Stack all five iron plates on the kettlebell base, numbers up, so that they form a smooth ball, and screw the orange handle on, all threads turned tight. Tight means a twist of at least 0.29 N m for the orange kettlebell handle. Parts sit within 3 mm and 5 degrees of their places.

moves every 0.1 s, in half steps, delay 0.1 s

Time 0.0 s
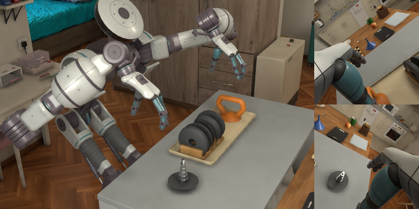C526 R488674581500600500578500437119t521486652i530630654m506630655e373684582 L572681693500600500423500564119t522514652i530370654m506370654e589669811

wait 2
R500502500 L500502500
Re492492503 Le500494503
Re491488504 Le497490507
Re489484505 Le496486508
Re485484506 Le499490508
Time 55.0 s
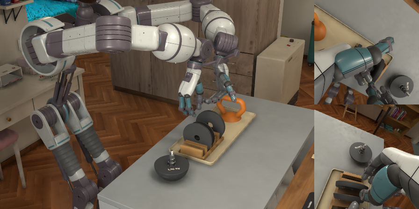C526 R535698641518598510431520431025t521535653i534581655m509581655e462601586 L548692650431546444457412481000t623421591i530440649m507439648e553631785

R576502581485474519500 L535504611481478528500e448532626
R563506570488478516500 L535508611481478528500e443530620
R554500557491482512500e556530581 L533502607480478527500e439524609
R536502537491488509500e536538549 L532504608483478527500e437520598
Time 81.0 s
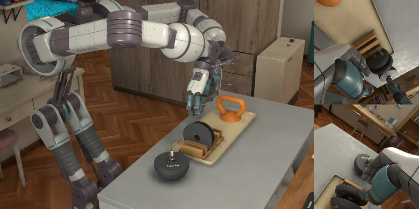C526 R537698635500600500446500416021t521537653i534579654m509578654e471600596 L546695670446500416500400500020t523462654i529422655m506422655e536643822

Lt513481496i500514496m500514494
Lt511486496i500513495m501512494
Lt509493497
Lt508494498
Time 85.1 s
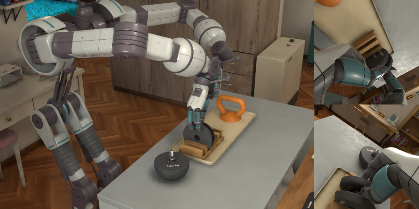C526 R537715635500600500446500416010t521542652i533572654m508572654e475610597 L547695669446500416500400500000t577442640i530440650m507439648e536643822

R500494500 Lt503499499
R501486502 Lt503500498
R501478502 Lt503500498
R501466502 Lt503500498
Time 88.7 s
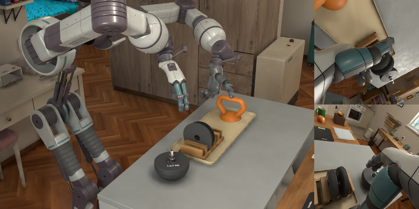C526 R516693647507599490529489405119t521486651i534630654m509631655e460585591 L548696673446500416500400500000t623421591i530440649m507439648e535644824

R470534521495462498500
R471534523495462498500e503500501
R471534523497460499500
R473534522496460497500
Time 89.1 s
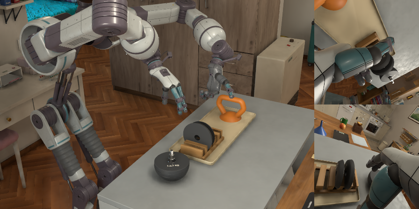C526 R510700651511599489554485417119t521486651i534630654m509630655e460586592 L548695673446500416500400500000t624421591i530440649m507439648e535644824

R472534520495460498500
R470534521495460498500
R472530520497462499500
R476530518497466499500
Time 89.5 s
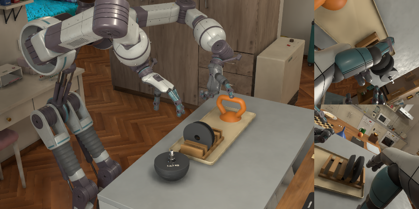C526 R505707655515598489575482436119t521486651i534630654m509630655e461589591 L548696673446500416500400500000t624421591i530440649m507439648e535644824

R482522512497474499500
R487516509497482499500e500520488
R494508506e499520485
hold
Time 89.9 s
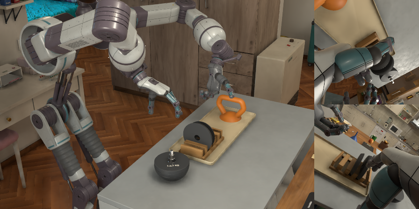C526 R502711657517598489583480447119t521486651i534630654m509630655e461592589 L548696673446500416500400500000t624421591i530440649m507439648e535644824

R502498499502500499500
hold
hold
hold
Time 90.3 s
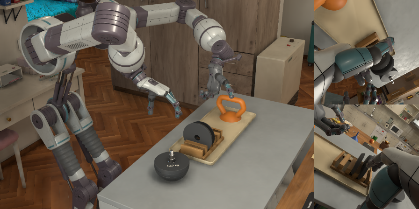C526 R502711657517598489583480447119t521486651i534630654m509630655e461592588 L548696673446500416500400500000t624421591i530440649m507439648e535644824

R498512501
R498526501
R495552503e521574484
R495570503e525602479 Le500496500
R492580502e527598487
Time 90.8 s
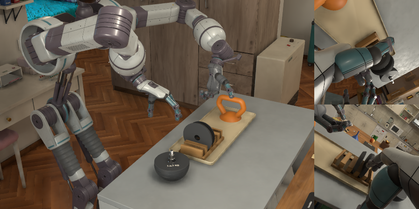C526 R501718658517598490583480447119t521486651i534630654m509630655e464605586 L548696673446500416500400500000t624421591i530440649m507439648e535644824

R497570499e517586489
R505560497e501588477
R517538489e489560476
R524524482500502500500
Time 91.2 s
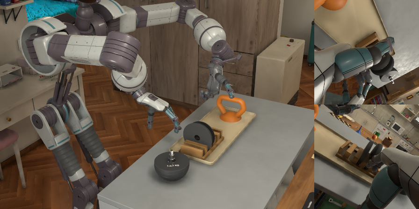C526 R502731657517598489582480447119t521486651i534630654m509630655e466620583 L548695673446500416500400500000t623421591i530440649m507439648e535643824

R524512482
R524498485
R520482487
R521472489m502504499
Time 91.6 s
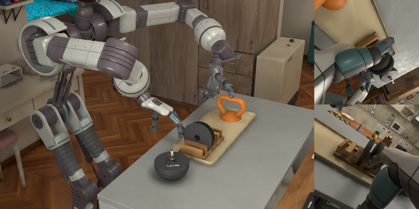C526 R506732654516598489582480446119t521486651i534630654m508626656e464619581 L548696673446500416500400500000t623421591i530440649m507439648e535643824

R519468489
R519468489m502504499
R519468489m502504499
R523470488i500504499
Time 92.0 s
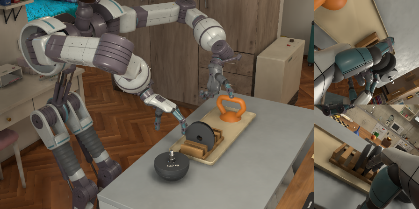C526 R510727652516598489582481446119t521486651i534626655m508629655e461614579 L548695673446500416500400500000t623421591i530440649m507439648e535643824

R526468486
R531468481i499511497m503503499
R534468479i499514495
R534474479i499516494
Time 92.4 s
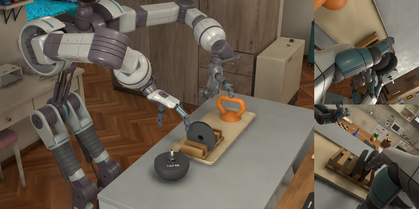C526 R514720649516598489582480446119t521486651i534620657m508632654e457608578 L548695673446500416500400500000t623421591i530440649m507439648e535643824

R527484483i499516494
R518492488i499516494m503497501
Ri498516494
Ri498511495m502497501
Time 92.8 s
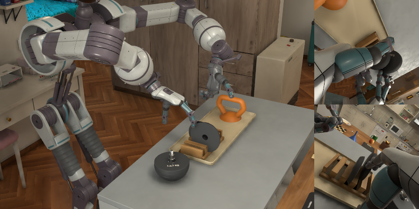C526 R518717647517598489582480447119t521486651i535632653m510633654e455606577 L548696673446500416500400500000t623421591i530440649m507439648e535643824

Rm502497501
Ri498502499
Ri499501499m501498500
Ri499500500
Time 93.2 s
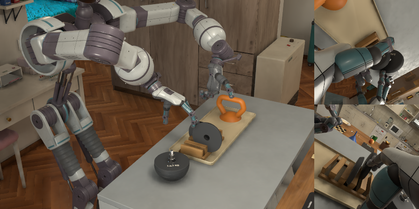C526 R518717647517598489582479447119t521486651i533636651m510630655e455606577 L548695673446500416500400500000t623421591i530440649m507439648e535643824

Ri499499501m500499500
Ri499499500
Ri499498501
R500504500501500502500i499497501
Ri499496502m500501500
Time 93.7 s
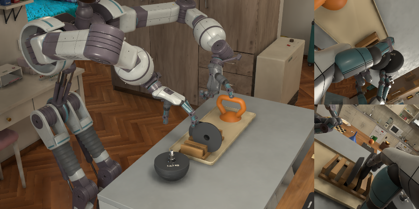C526 R518717647518598489582479447119t521486651i533635652m510629655e455606577 L548695673446500416500400500000t623421591i530440649m507439648e535643824

hold
Ri500496501
Rm499501500
hold
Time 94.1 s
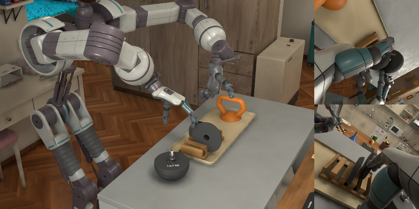C526 R518717647517598489582479447119t521486651i533630653m510629655e455606577 L548696673446500416500400500000t623421591i530440649m507439648e535643824

R502500499i500499501
Ri500501500
hold
Ri501501499
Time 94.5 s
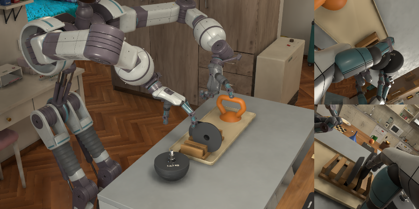C526 R518717647517598489582480447119t521486651i533628654m509630655e455606577 L548695673446500416500400500000t623421591i530440649m507439648e535643824

hold
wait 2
Ri500498501
Ri499496501
Ri499494502m501501500
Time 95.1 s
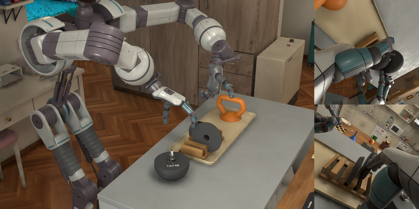C526 R518717647517598489582480447119t521486651i534628654m509630655e455606577 L548696673446500416500400500000t623421591i530440649m507439648e535643824

R507496496i500499501
R513492491i500503500
R524486485i500505498m501501499e490482499
R530484479i500506498e489478497
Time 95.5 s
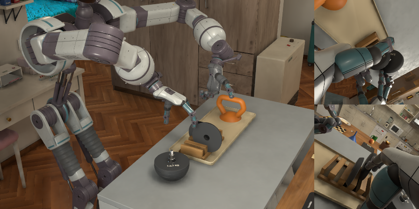C526 R519716646517598489582480446119t521486651i534625655m509630655e455605577 L548695673446500416500400500000t623421591i530440649m507439648e535643824

R535484476i500505498
R535488476
R538490474i500505498
R537492475
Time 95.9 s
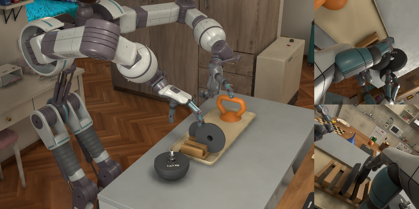C526 R527713641517598489582480447119t521486651i534627655m509631654e452601576 L548695673446500416500400500000t623421591i530440649m507439648e535643824

R530496479i500506498
R522496486i500504499m500500501
R512496493i500502500
R504498498
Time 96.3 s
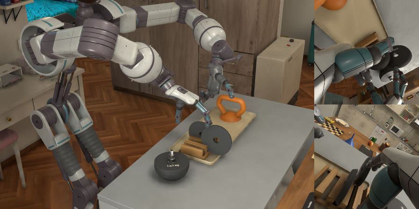C526 R532712637517598489582480446119t521486651i534631653m510631654e451601575 L548696673446500416500400500000t623421591i530440649m507439648e535643824

Rm499499500
hold
hold
Ri500501500
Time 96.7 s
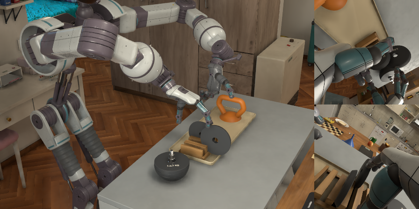C526 R532712637517598489582480446119t521486651i533629654m509630655e451601575 L548696673446500416500400500000t623421591i530440649m507439648e535643824

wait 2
R500486500t500505502i500497501 L499502498
R500470500t500511502i500494501m500496500 L499504498
R502452499500502500500t500514502i500491501m500492500e483460502 L499504498
R504448498500506500500t500513500i500490500m500490500
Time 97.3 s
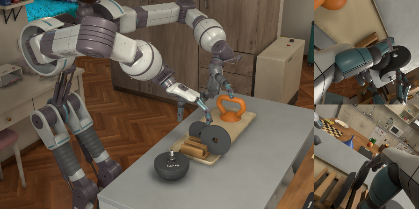C526 R532707637517598489582480446108t521496654i533623655m509626655e449598575 L548696673446500416500400500000t623421591i530440649m507439648e535644824

R507456496501512502500t500510500i500490500m500489500
R511476494504520503500t500509500i500490500m500489500
R518488490505530502500t500510500i500489500m500489500
R521494489504538500500t500511500i500490500m500489500
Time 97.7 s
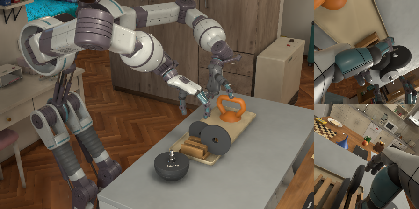C526 R534700636515598490574482435083t521508654i533610655m509613654e450594577 L548696673446500416500400500000t623421591i530440649m507439648e535643824

R521496489504540503500t500510500i500490500m500489500
R519496489504540503500t500509500i500490500m500489500
R519496489505540502500t500509500i500489500m500489500e532506526
R520496487504540500500t500508500i500489500m500489500
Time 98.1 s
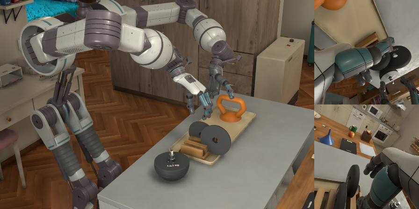C526 R538699634511599490553486416058t521520653i533597655m509599655e456596582 L548696673446500416500400500000t623421591i530440649m507439648e535643824

R520496487504540503500t500508500i500489500m500489500
R521498489504540503500t500509500i500489500m500489500
R521498489505540502500t500510500i500494500m500489500
R520496487505540502500t500508500i500494500m500495500
